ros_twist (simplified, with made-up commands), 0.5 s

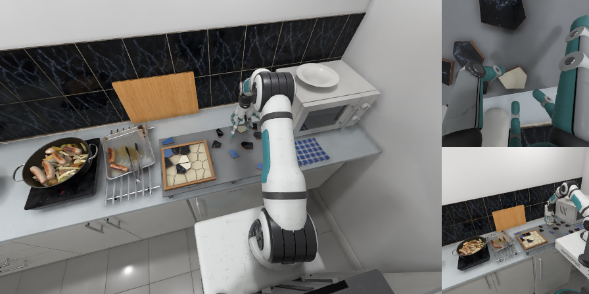R 699 -131 105, 0 0 -100, 91 41 0, 71, tips 0 -43 146, 113 -37 129, 26 35 147, -25 35 147, -112 -36 130. Base. Camera 15 169 898, 57 -14 -81, -24 -97 0

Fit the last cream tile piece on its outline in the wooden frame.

twist: {linear: {x: 0.000, y: 0.000, z: -0.027}, angular: {x: 0.00, y: 0.00, z: 0.00}}
gripper: {position: 0.052}
thumb: {thumb_x: 0.000, thumb_y: 0.020, thumb_z: 0.000}
index: {index_x: 0.000, index_y: 0.000, index_z: 0.000}
middle: {middle_x: -0.013, middle_y: -0.017, middle_z: 0.000}
ring: {ring_x: 0.012, ring_y: -0.017, ring_z: 0.000}
little: {little_x: 0.002, little_y: 0.001, little_z: 0.002}
cmd_vel: {linear: {x: 0.000, y: 0.000}, angular: {z: 0.000}}
